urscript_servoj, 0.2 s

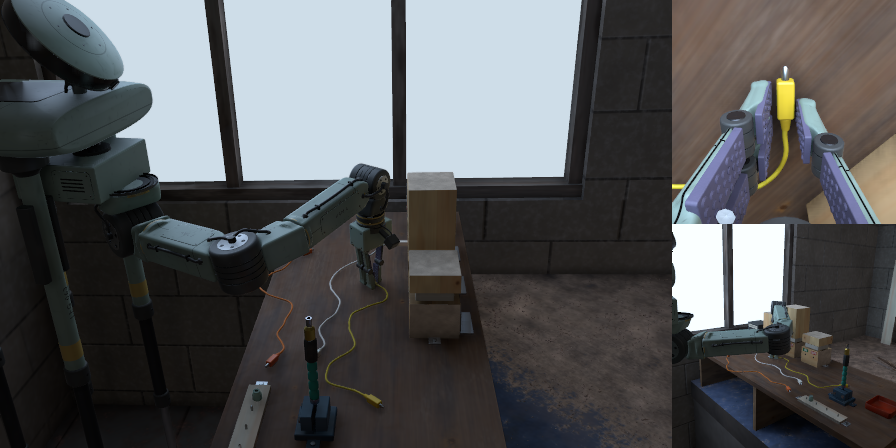R joints 32 93 -81 98 97 -95 -76, 722 166 20, -1 7 -100, 61 79 5, 17. Torso joints 565. Base. Camera 1039 -1153 768, -26 87 -41, 96 27 -5
servoj([0.5621, 1.6316, -1.4175, 1.7020, 1.6937, -1.6546, -1.3344])
rq_move(218)
set_torso([0.565])
set_base([0.000, 0.000, 0.0000])

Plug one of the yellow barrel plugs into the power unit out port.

servoj([0.5609, 1.6307, -1.4179, 1.7033, 1.6929, -1.6542, -1.3318])
rq_move(254)
